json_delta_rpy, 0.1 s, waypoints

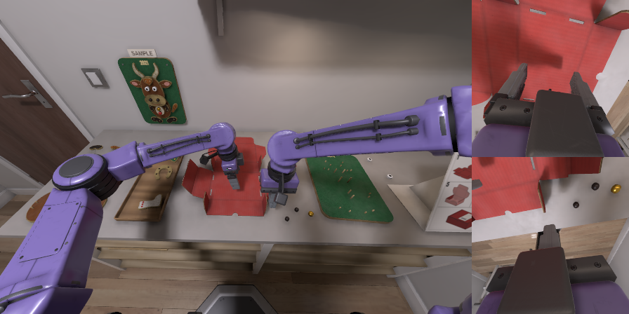R 380 -115 111, -11 2 -99, -3 -100 -1, 0. L 518 -1 61, -1 -20 -98, -100 2 1, 82. Base. Head 0 45. Camera 131 -1 561, 71 0 -71, 0 -100 0

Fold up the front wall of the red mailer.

{"right": {"position": {"x": -14.9, "y": 10.7, "z": -43.3}, "rotation": {"roll": 0.2, "pitch": 0.1, "yaw": 0.0}}, "left": {"position": {"x": 0.1, "y": -1.5, "z": -43.0}, "rotation": {"roll": -0.2, "pitch": -0.2, "yaw": 0.6}}, "head": {"pan": 0.3, "tilt": -0.1}}
